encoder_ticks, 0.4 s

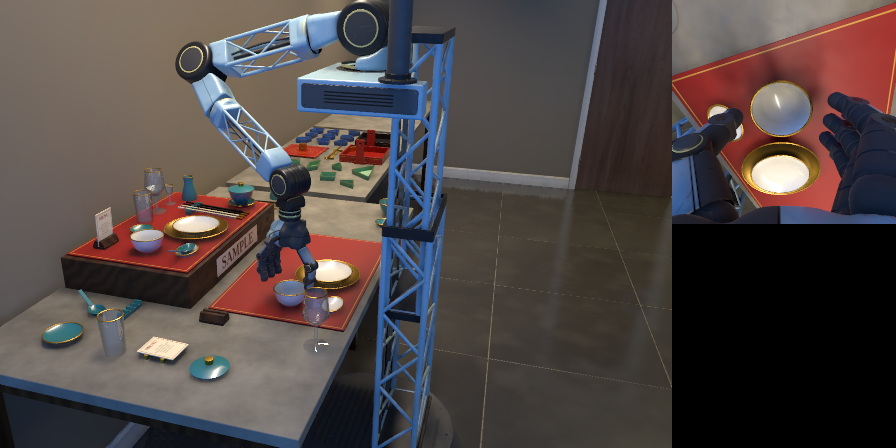R joints 3 100 30 135 34 -63 -8, 215 191 87, 2 0 -100, 95 -32 2, 108, tips 0 -67 176, 30 64 178, 0 64 179, -30 65 178. Torso joints 900. Base. Camera -301 1575 826, 25 -90 -37, -96 -27 2
2081,3188,2389,3586,2430,1333,1962,108,0,-67,176,30,64,178,0,64,179,-30,65,178,900,0,0,2048

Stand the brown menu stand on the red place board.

2034,3116,2431,3548,2523,1408,1866,104,0,-63,176,30,60,178,0,62,179,-30,61,178,899,0,0,2048
